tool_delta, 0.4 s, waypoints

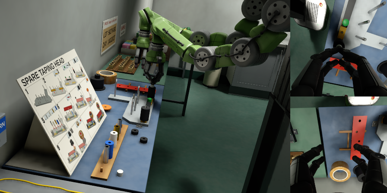R 27 396 1540, 1 100 0, -12 0 -99, 77, tips 18 -46 147, 18 47 147, -18 46 147, -18 -46 147. L 90 421 1353, 0 100 0, -99 0 -15, 0, tips 19 6 147, 18 -8 148, -18 -7 147, -18 7 147. Base. Camera 525, 5 35 93, 99 -13 0

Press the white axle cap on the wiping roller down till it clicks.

R500500500500500500499t500500500i500500500m500500500r500500500 L501500515500500501500t500492496i500511495m500510495r500490495 B500500500
